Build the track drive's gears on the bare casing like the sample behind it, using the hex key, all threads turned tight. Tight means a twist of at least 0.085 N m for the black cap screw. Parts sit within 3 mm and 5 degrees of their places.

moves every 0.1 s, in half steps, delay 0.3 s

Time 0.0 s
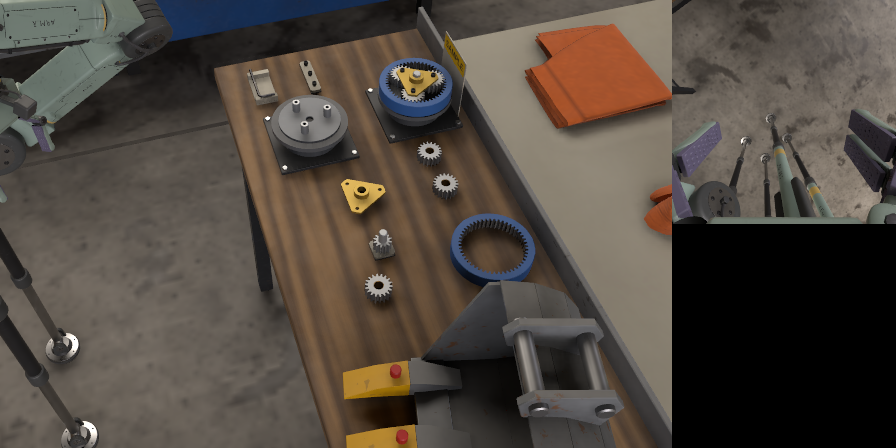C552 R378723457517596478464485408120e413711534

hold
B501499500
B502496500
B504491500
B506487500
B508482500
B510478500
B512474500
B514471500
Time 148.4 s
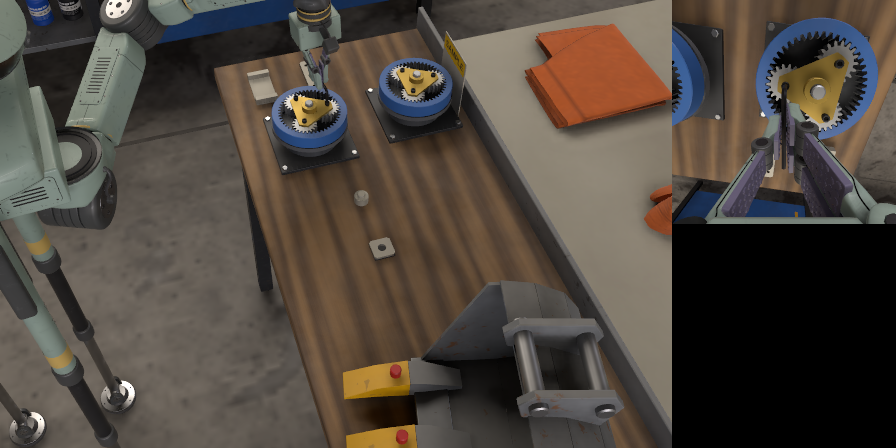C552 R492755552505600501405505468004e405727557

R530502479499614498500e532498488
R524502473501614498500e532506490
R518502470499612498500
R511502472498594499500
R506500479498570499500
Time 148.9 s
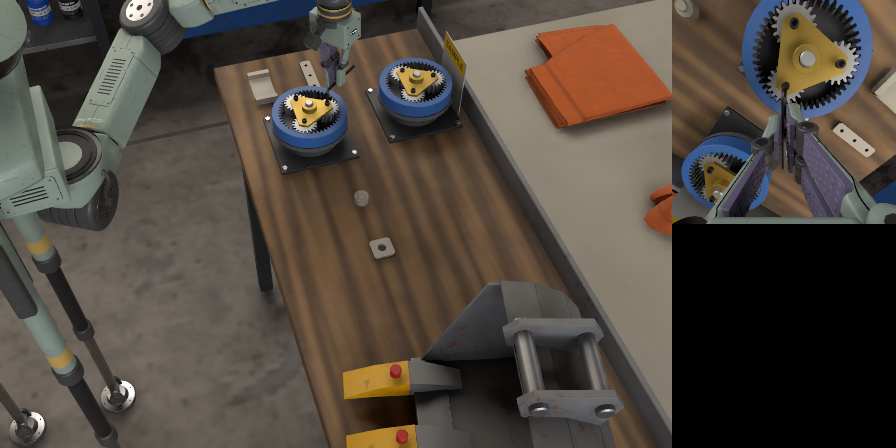C552 R500755551503600495425506566004e414727555

R501492488500538500500
R499486496500506500500
R495486511500456500500
R492494525500412500500
R484500531500392500500
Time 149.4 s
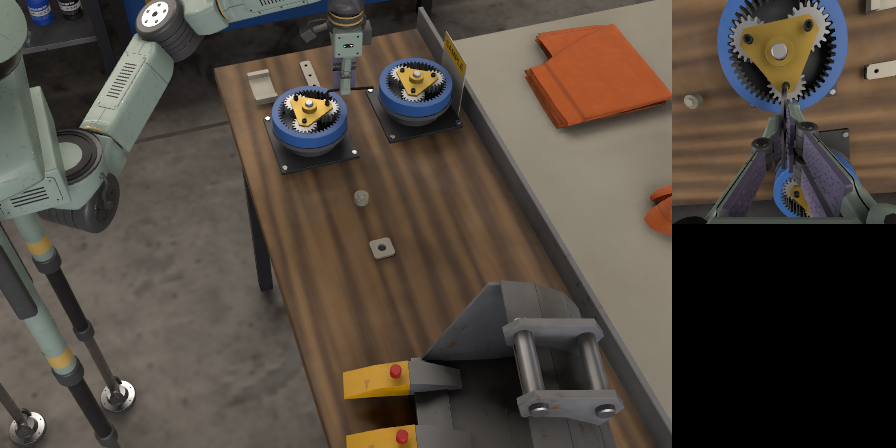C552 R503755545499600494490506599004e421729553

R478500527500386500500
R474500520499386502500
R472498513499388502500
R469498508500388500500
R465500501500386500500
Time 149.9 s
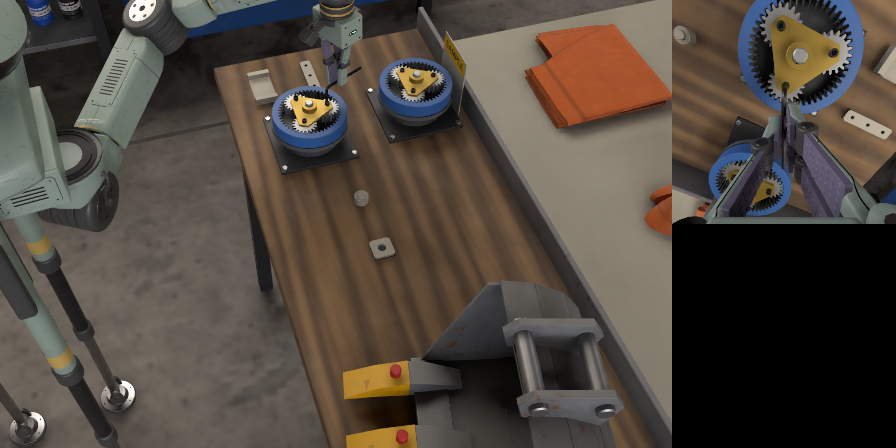C552 R500754551504600495426506567004e414726554

R467500493499386502500
R470500488499384502500
R474498481499386502500e476482496
R475498477500388500500e486492498
R482500473500386500500e494496498
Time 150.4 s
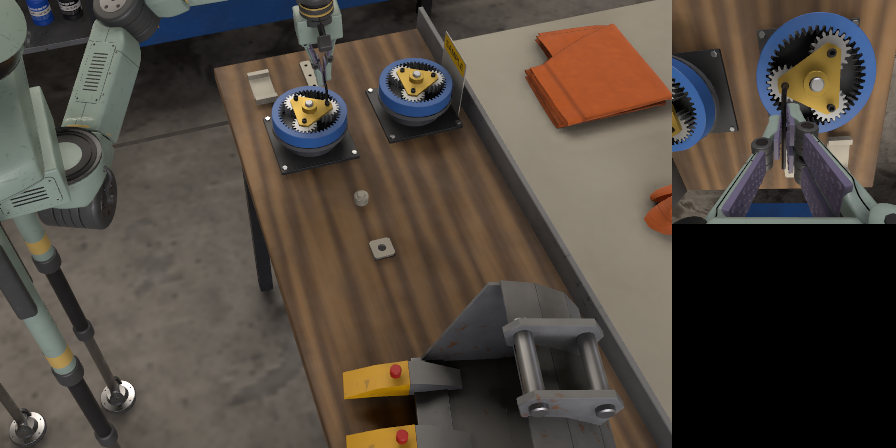C552 R492754552506600500402506480004e402719555

R489500470499388502500e503490495
R496500466499386502500e514492493
R502500468499388502500e519490490
R510500470500386500500e527494493
R516498471500386500500e531494492
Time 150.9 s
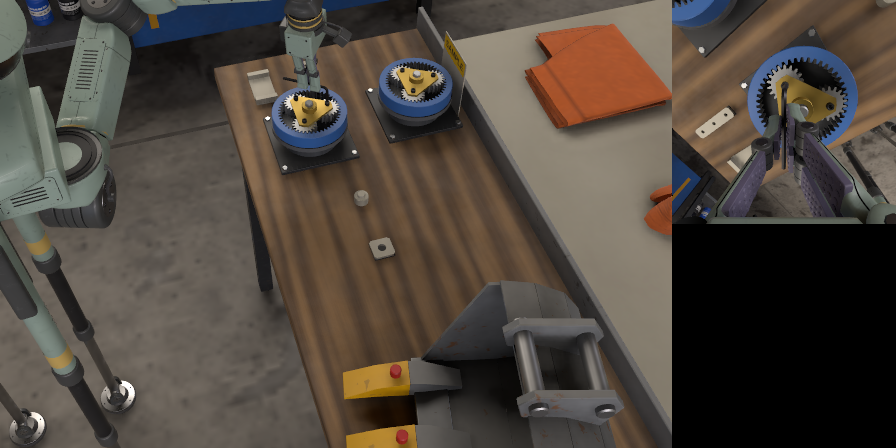C552 R486753545503600506478506403004e398715553

R521500474499386502500e536500491
R524500479499388502500e538498489
R529500485502388501500e535494486
R531500492502388501500e534496488
R533500498500386500500e534510495
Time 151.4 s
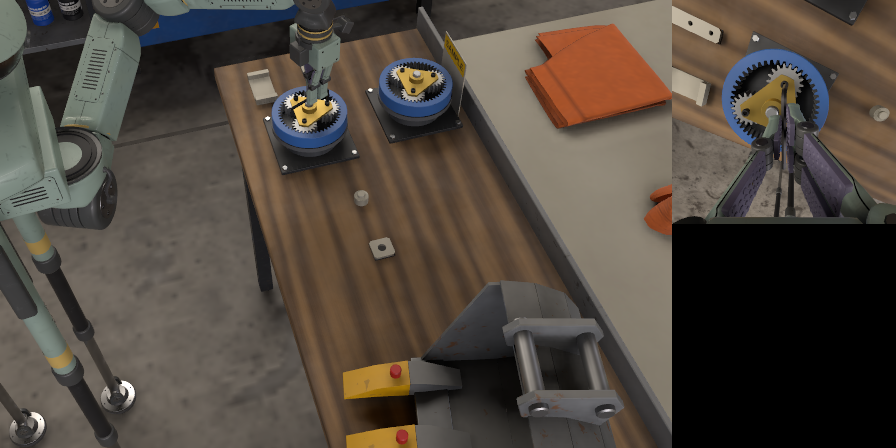C552 R488753538497600505566506425004e405714551

R534502505500384500500e529502491
R530502512502386501500e521496489
R525498515502396501500e518506496
R515500512500432500500e510512503
Re501506502
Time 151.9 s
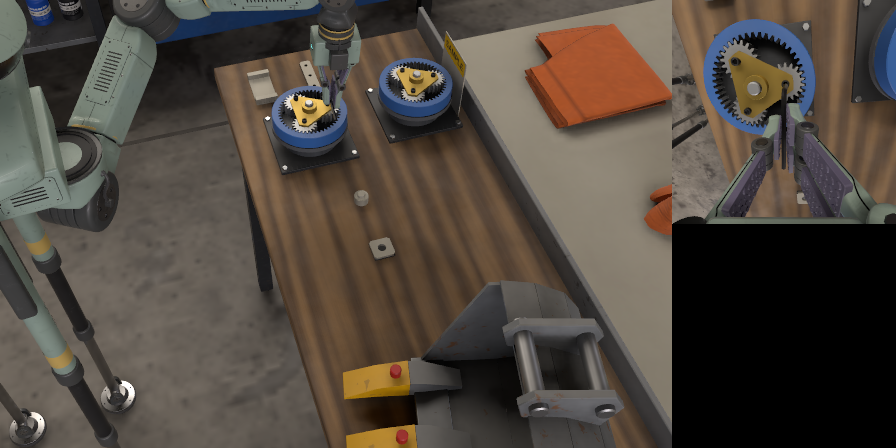C552 R497754536493600499596507528004e415714548

hold
hold
R500498500500500500500
R500500500
R501502498
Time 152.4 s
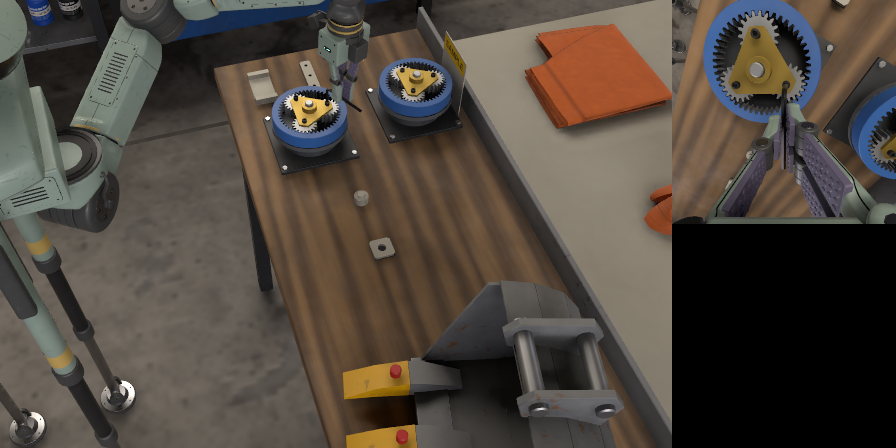C552 R501754538495600496570506571004e417715548

R501506498
R500508500
R498510499
R498508499500506500500
R495506495500520500500
R488506491500548500500
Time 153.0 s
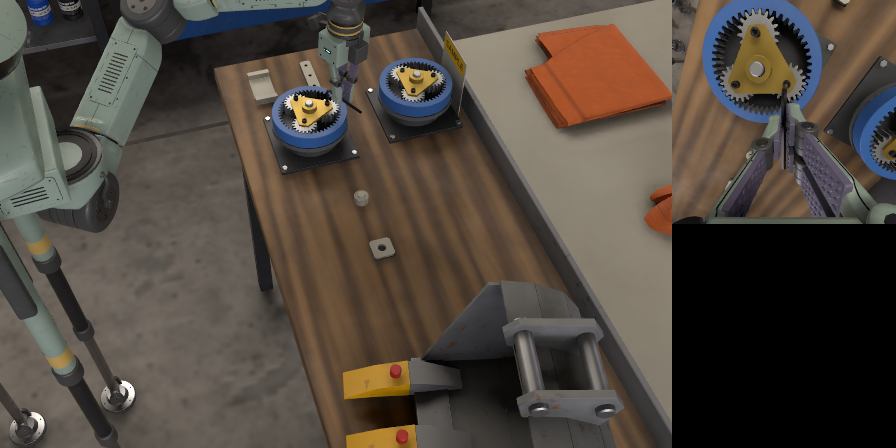C552 R501754538495600496570506571004e417715548

R481502487498578499500
R472500489498598499500
R469500494498610499500
R465500499498618501500
R467500508499616502500e482534522
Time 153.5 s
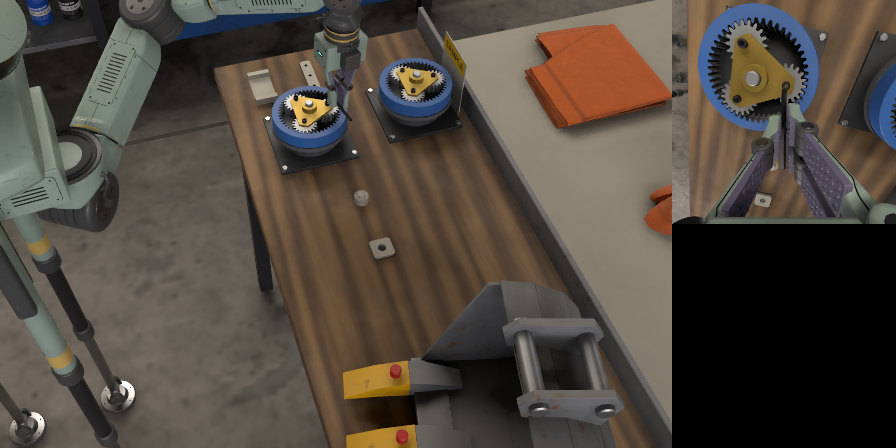C552 R498756536494600499590506543004e416717550

R469500515499614502500e471516515
R472500522500618500500e465508514
R478500527500618500500e464506511
R486500531500616500500e469502508
R493500533500616500500e479514509
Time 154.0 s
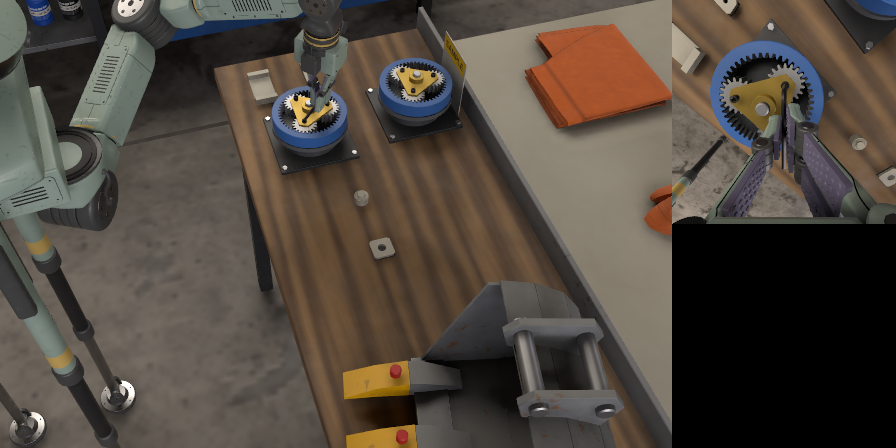C552 R491756536495600504588506453004e409723555

R501500535501618498500e481512508
R509502536501620498500e488508505
R517500531501616498500e497506503
R524502527501618498500e502502501
R529502522501616496500e514510502
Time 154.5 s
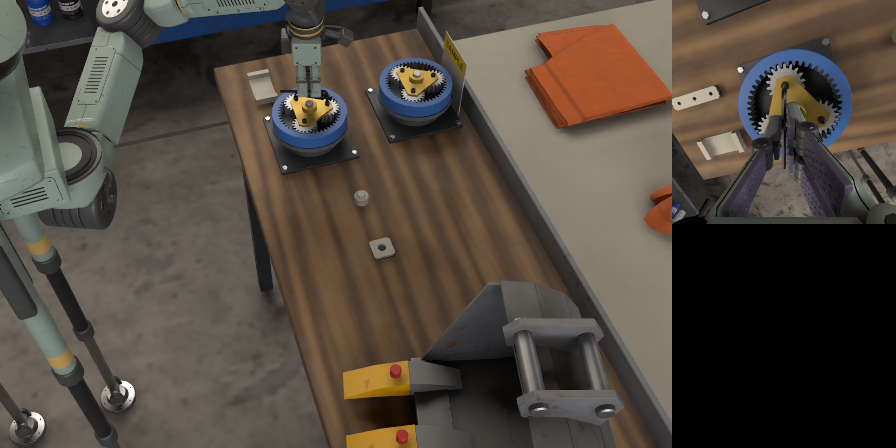C552 R486756544501600506500506400004e402726557

R533502515499616496500e521502497
R537502510499616498500e526502494
R539500500499618498500e534512495
R537502493499618498500e537500491
R535502484499618498500e536496489
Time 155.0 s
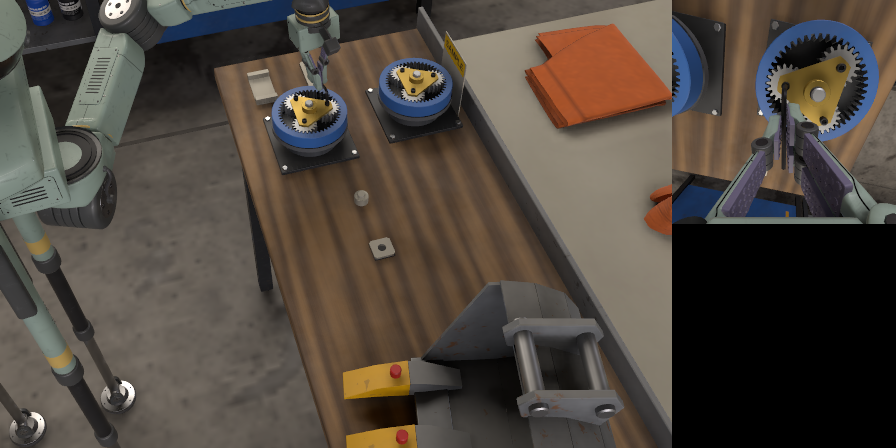C552 R491756552506600501408506462004e404727558

R533500478499618498500e542504488
R528502472499620498500e539494485
R521502468498614499500e531494485
R514502471498596499500
R506500477498574499500
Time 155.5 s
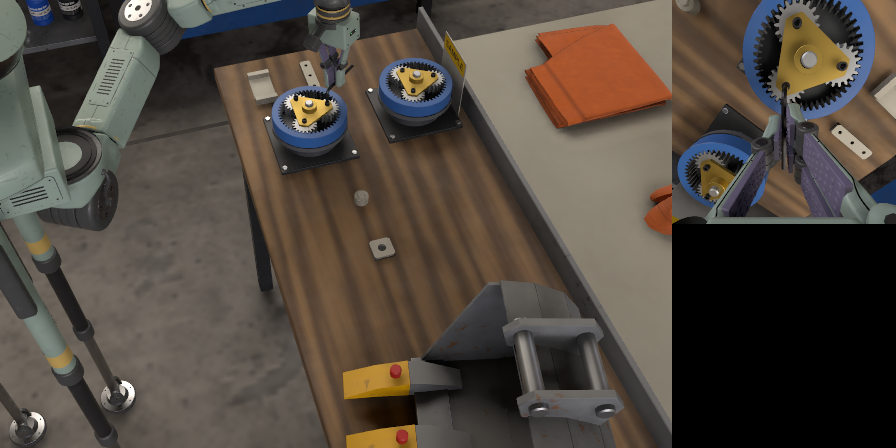C552 R500756551504600495423506564004e414727555

R502492486498538499500
R499484496498506499500
R497486512498456501500
R492496525500412500500
R484500529502390501500
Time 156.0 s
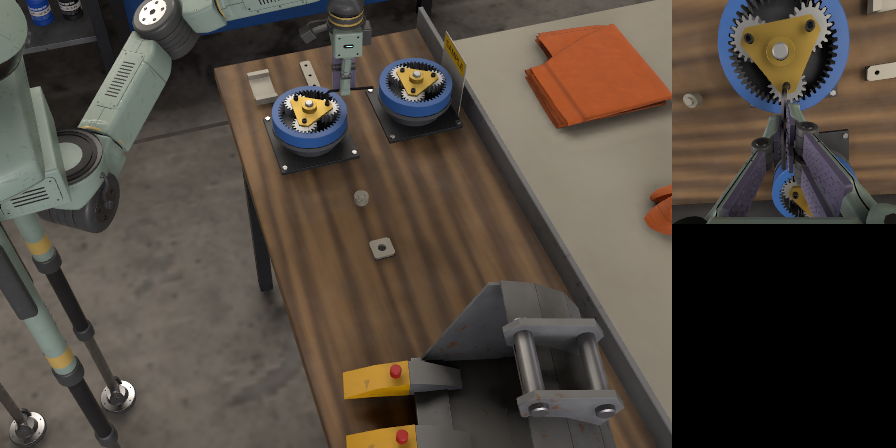C552 R503756545500600494487506599004e420727553

R479498526500388500500
R474498520500388500500
R469500515499386502500
R469500506499388502500
R467500500499386502500
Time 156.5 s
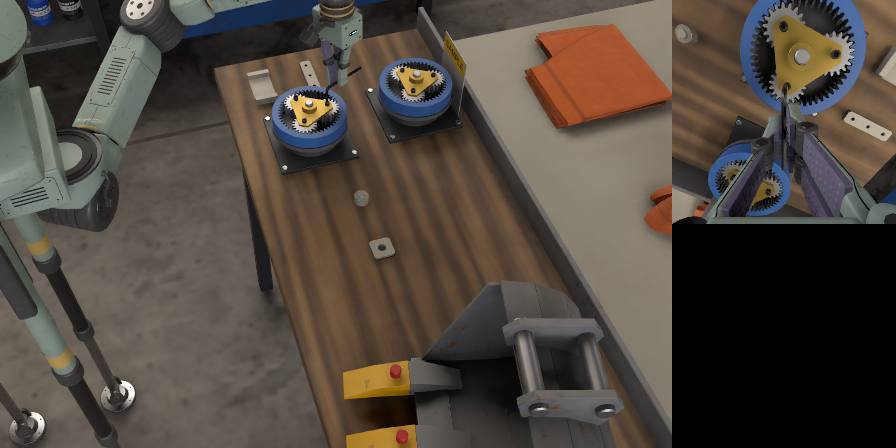C552 R500754550504600495425507566004e413724554

R467498493499386502500e459476498
R468498488500386500500e470492503
R473500483500384500500e479494501
R477502477499386502500e492494498
R485498471499388502500e498488493
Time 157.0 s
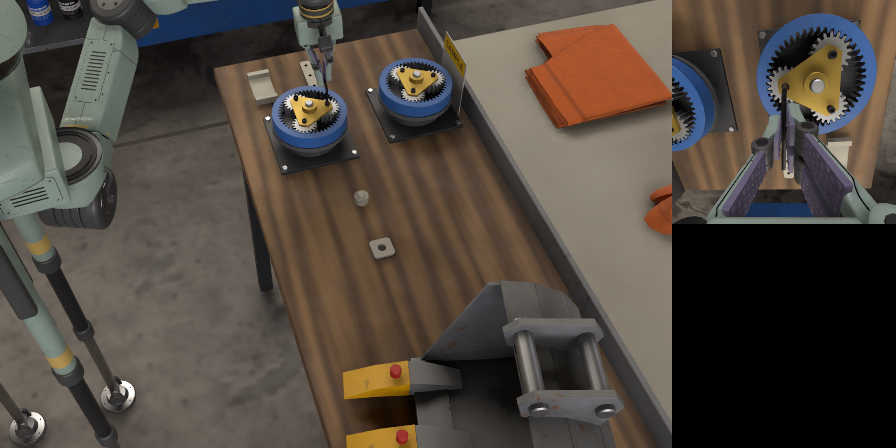C552 R492754551506600501405506469004e401717554

R490498468499388502500e507492496
R496498466499386502500e518498496
R502500468500386500500e522496493
R510502470499386502500e527496493
R516500471499386502500e534494490
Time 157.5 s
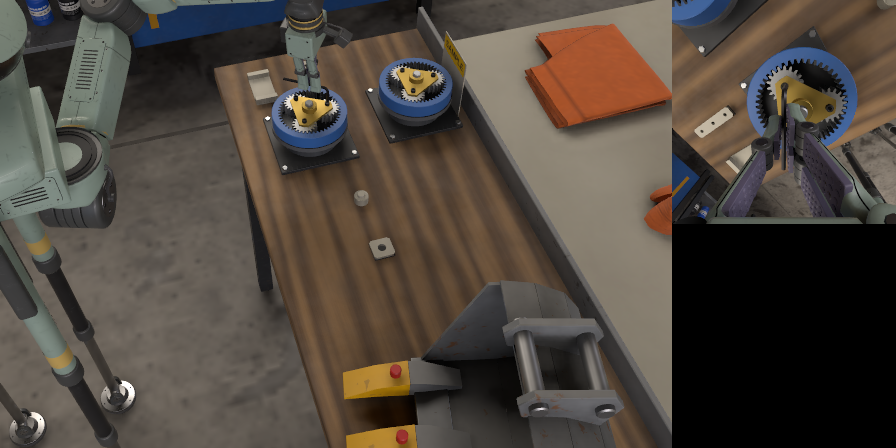C552 R486754545503600506479506402004e398715553

R521500474500386500500e535490486
R526500480502386501500e536498489
R530500487502386501500e537494487
R533500492500388500500e535494486
R532500498500388500500e533504492
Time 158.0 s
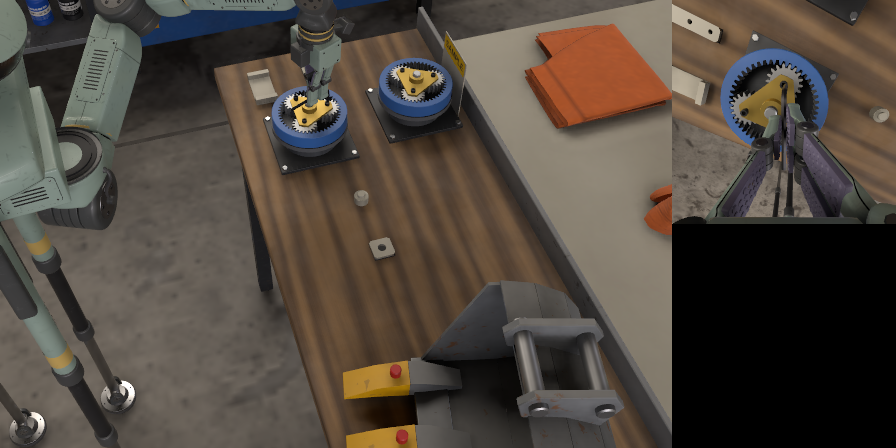C552 R489754537496600505574506433004e406713551

R531500506500388500500e530510495
R529500514500384500500e521498491
R525500515502392501500e512486487
R513498512502432501500
R505500505500476500500
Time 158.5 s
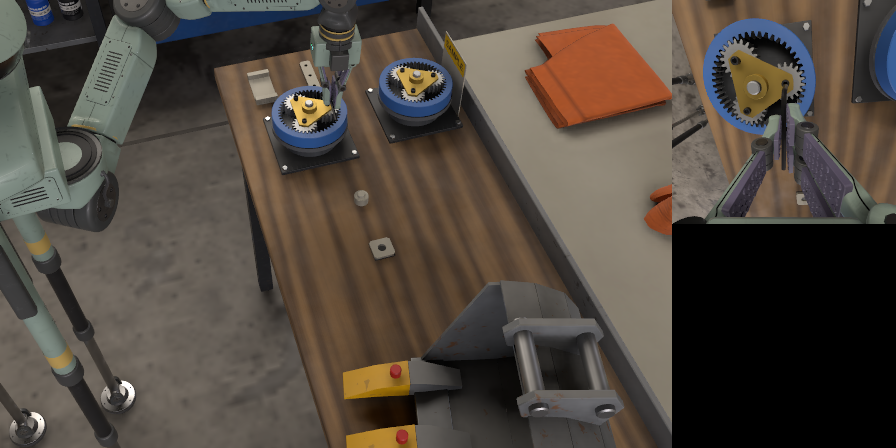C552 R498754536493600499596507529004e415714548

hold
hold
R500502500
R500506500
R500510500
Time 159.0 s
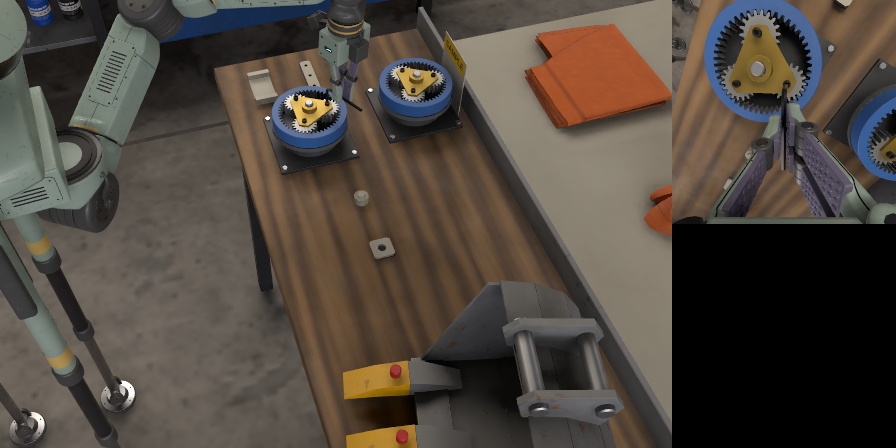C552 R501754538494600496569507572004e417712547

R498510499
R498506499500506500500
R495504495500520500500
R488504491500548500500
R479502486500578500500
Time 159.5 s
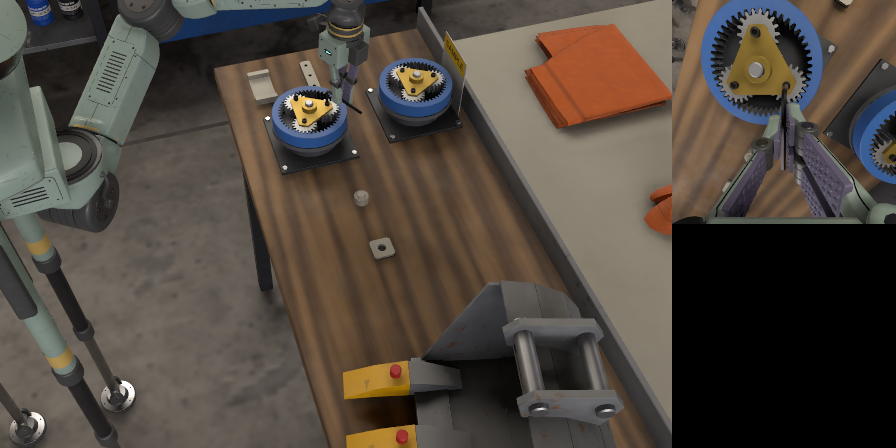C552 R501755538494600496570507572004e416713547

R472500487500598500500
R467500491498610501500
R467500500498614501500
R466500505498618501500
R469500515498616501500
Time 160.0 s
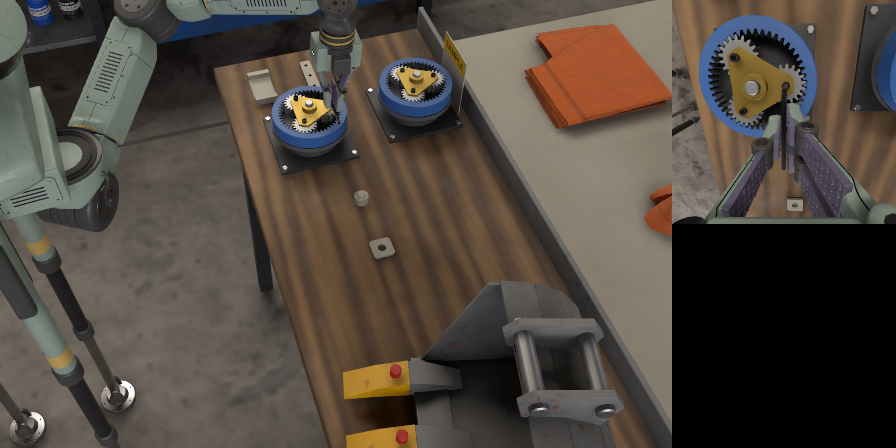C552 R496756535494600502598506517004e414715549

R472500520498616501500
R476500527500618500500e467518516
R484500531500616500500e470514513
R491500533500616500500e475512510
R499502535500618500500e478508507
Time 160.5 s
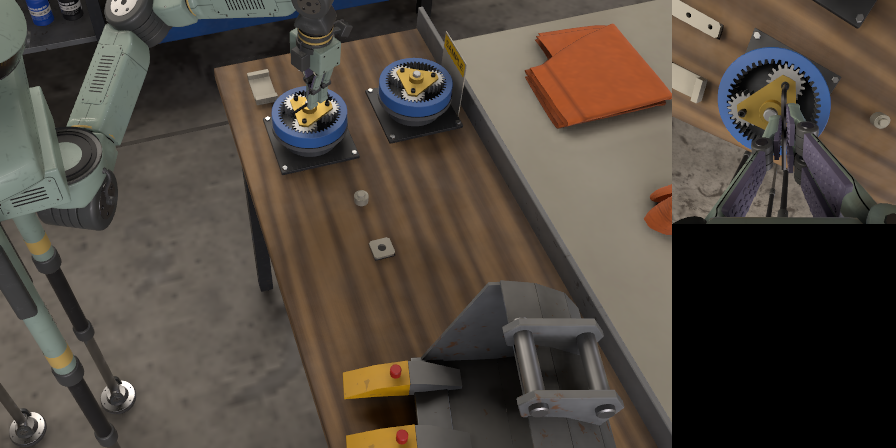C552 R488756538498600505562506421004e407723555

R508502533501618498500e488514507
R514502533501618498500e495512505
R522500528501616498500e504506501
R529500524501620498500e513506499
R533500517499620496500e518500496
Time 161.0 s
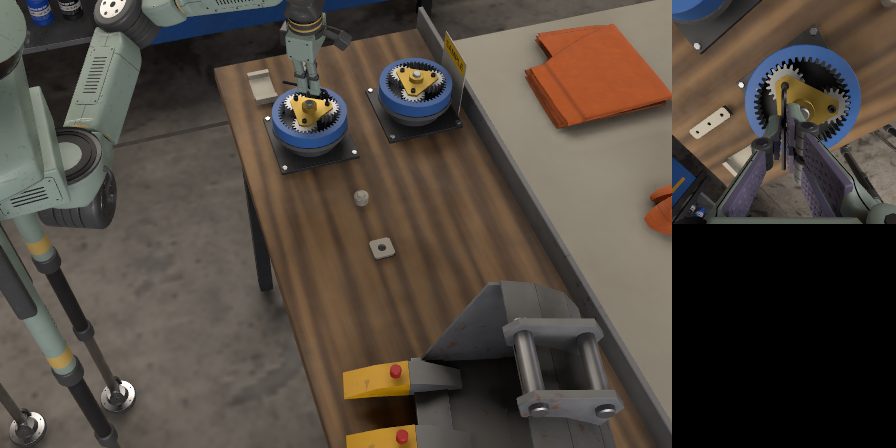C552 R486756547503600504461505408004e401726558

R535500509499616496500e526506496
R537500501499618496500e529500493
R537500493499618498500e534498490
R537500485499618498500e540506490
R533500478499618498500e537498487
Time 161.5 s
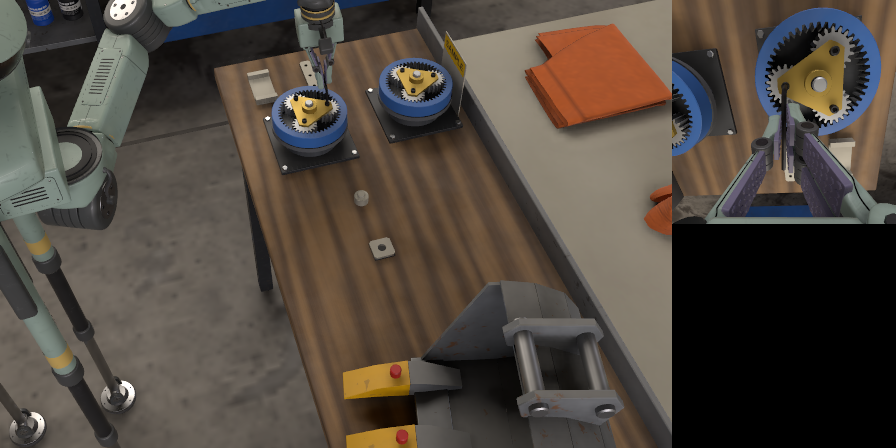C552 R494756553506600498401505491004e405728557

R528502472499616498500e535494486
R520500470498614499500
R513502472498596499500
R506500477498572499500
R502492486498540499500
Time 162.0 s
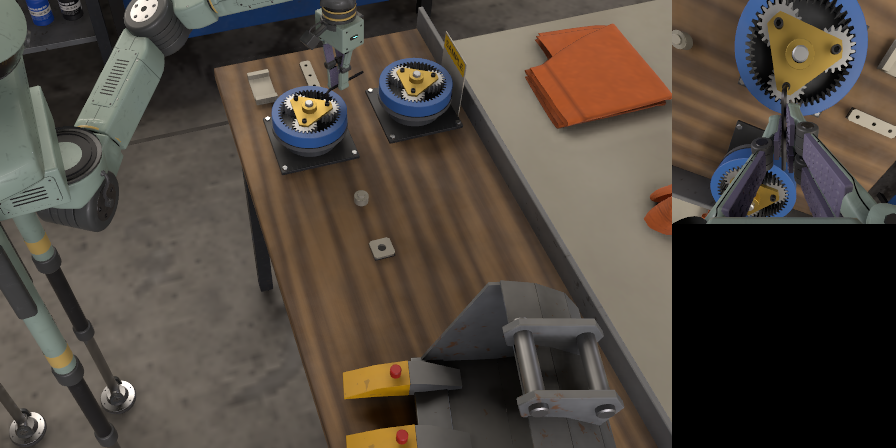C552 R502756549502600494445506583004e415727554

R499484496498506499500
R495486511498456499500
R492494525500412500500
R484500531501390502500
R477500525501386502500
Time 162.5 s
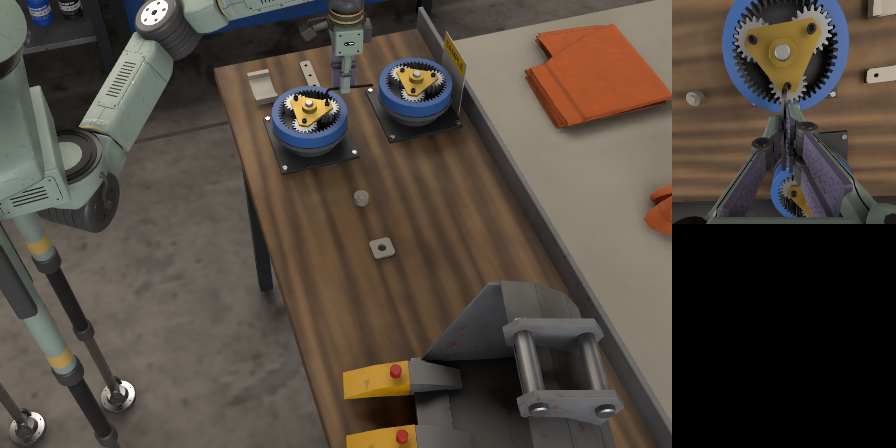C552 R503754545499600493481507598004e420728553

R473498518500386500500
R470498513500388500500
R467500508500386500500
R467500502499386502500
R469500492499386502500
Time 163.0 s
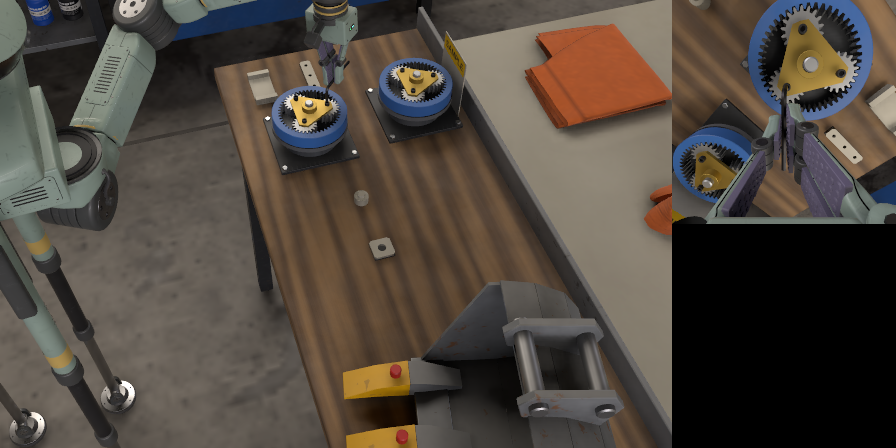C552 R498754552505600496408507538004e411724555

R471500486499386502500e470482496
R474500481499386502500e478492498
R477500476499386502500e488496499
R485498471499386502500e497490495
R490498468499386502500e505492495
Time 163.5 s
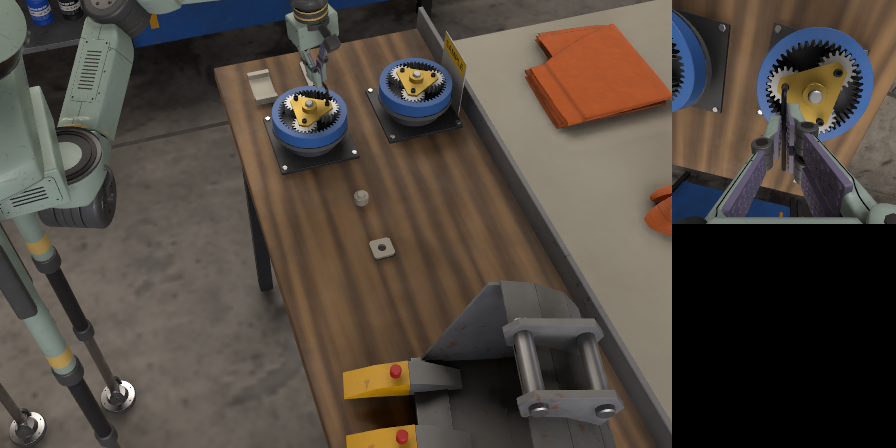C552 R489754550506600502421506439004e399717554

R496500468499388502500e514490493
R503500466501386502500e524500496
R512500470502386501500e530492489
R517500473500386500500e532492488
R523500477500386500500e536492489
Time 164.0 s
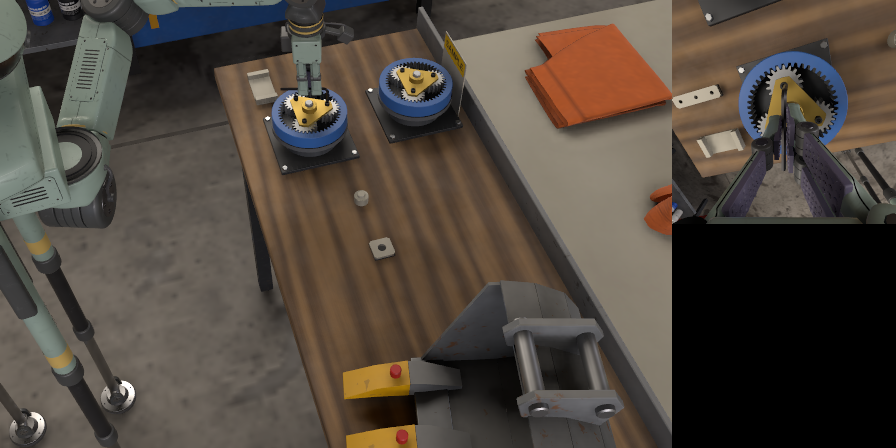C552 R486754542501600506512506401004e399715553

R526500480500386500500e538496489
R531500485500386500500e537496487
R531500492500384500500e540504490
R531500500499388502500e534500490
R531500506500386500500e531504492
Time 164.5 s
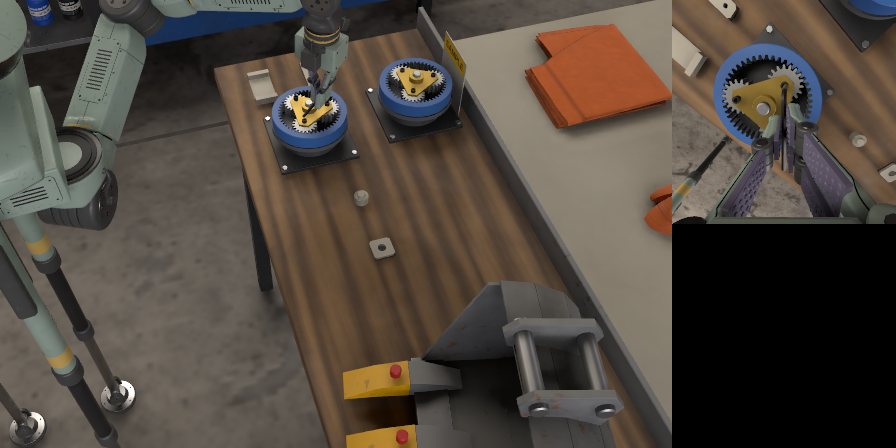C552 R492754536495600504592506461004e408713550

R529500514502386501500e524506494
R525502517502394501500e516500494
R513500512500434500500
hold
R500500500500496500500
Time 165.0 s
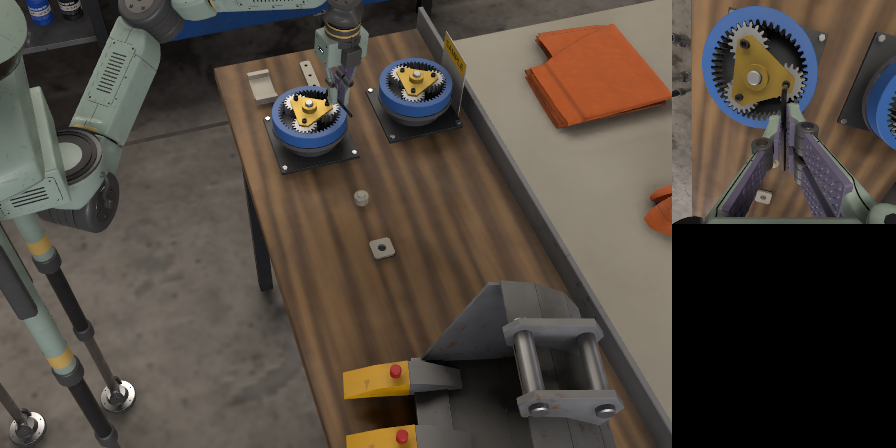C552 R499754537493600498586507551004e416714548

hold
hold
R500502500
R501504502
R501508502
R500510500
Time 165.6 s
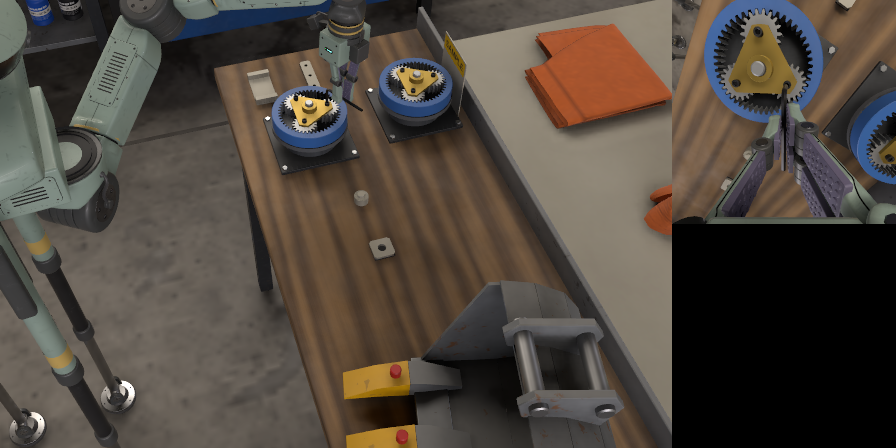C552 R501754538494600496567507574004e417714547

R499508498500508500500
R495504495500520500500
R488504489500548500500
R481502487500578500500
R472500487500600500500
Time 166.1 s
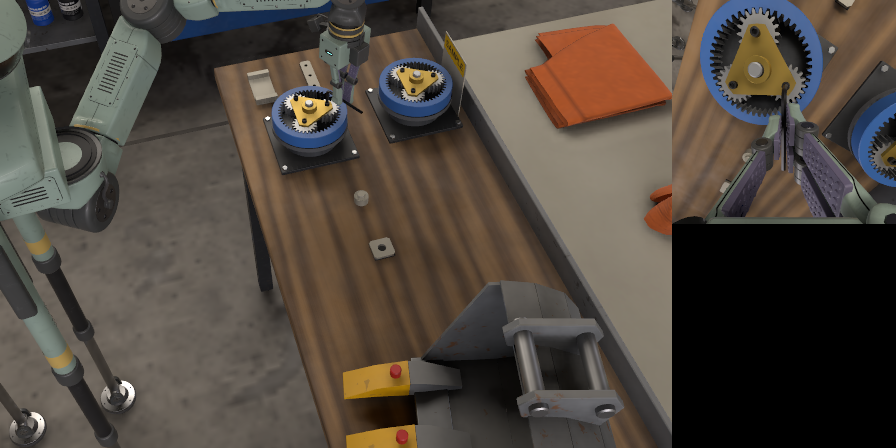C552 R501756538494600496569507572004e417714548

R467500491498610499500
R465500499498614501500
R466500505498618501500
R469500515498618501500e477538523
R472500522498616501500e469518517
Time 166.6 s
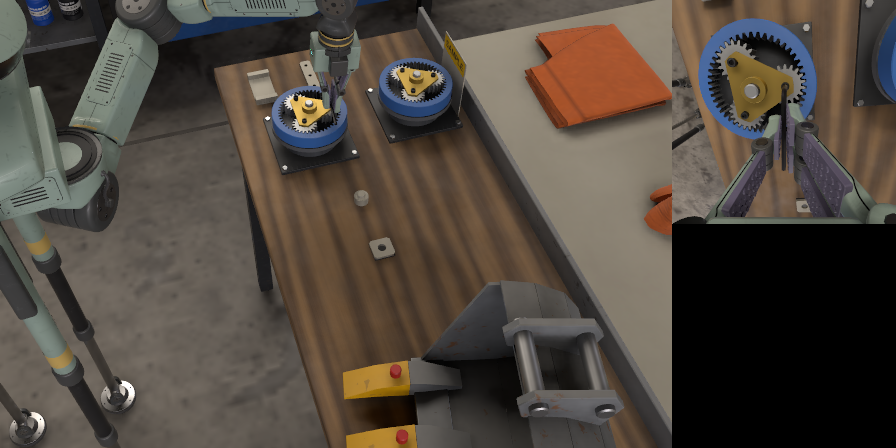C552 R496756535494600502600506508004e413717551

R478500527500616500500e466508512
R484500531502618501500e464502509
R491500533501618498500e473504508
R499500535501618498500
R507500535501618498500e492520508
